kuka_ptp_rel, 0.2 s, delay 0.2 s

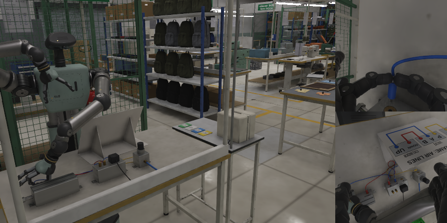R joints 139 47 -83 140 -60 47 118, 288 -64 420, 0 35 -94, 0 94 35, 126, tips 0 -75 145, 23 74 147, 0 74 147, -23 74 147. L joints 76 -11 -100 52 -47 17 72, 524 -265 39, -13 -59 -80, -16 81 -57, 0, tips 0 13 130, 23 -78 145, 0 -5 131, -23 -78 145. Torso joints 739. Base. Camera 1862 -260 754, -84 47 -29, 49 87 -2

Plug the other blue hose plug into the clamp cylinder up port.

L: PTP_REL {A1 0.11, A2 -0.19, A3 -0.07, A4 -0.52, A5 -0.02, A6 0.05, A7 -0.04}
L: GRIP(0.0)
